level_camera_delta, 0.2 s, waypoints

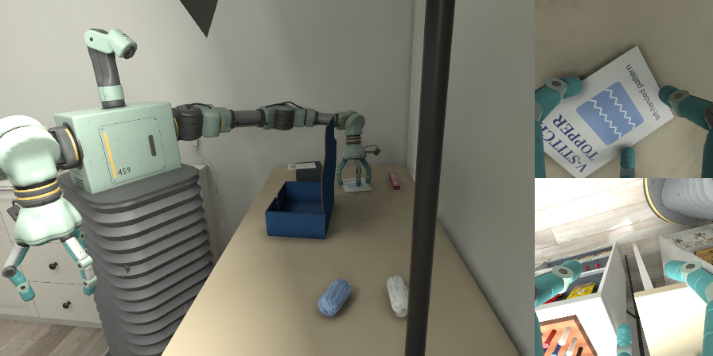R -378 323 492, -1 100 0, 83 0 56, 95, tips 0 -56 146, 48 27 146, -48 28 147. L 312 468 1250, -1 97 -25, -3 -25 -97, 94, tips 0 49 147, 52 -24 147, -53 -24 147. Base. Camera 1273, -3 32 95, 100 9 0

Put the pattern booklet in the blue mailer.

R500500500500500500501t500500500i500500500m500500500 L500501499499500500499t500508500i497497500m504498500 B500500500
